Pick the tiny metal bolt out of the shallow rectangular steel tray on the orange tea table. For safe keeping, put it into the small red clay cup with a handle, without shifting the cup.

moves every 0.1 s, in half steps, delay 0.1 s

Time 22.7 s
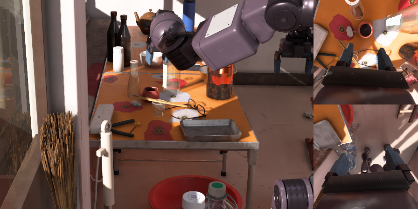C522 R617640675501600500600499502094e697625670 L502652742486595527588500547061e522614643

hold
hold
hold
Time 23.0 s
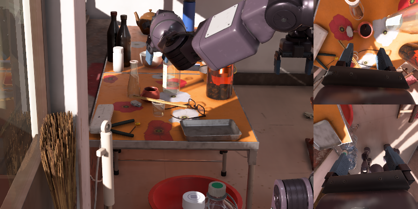C522 R617640675501600500600499502094e697625670 L502652742486595527588500547061e522614643

done
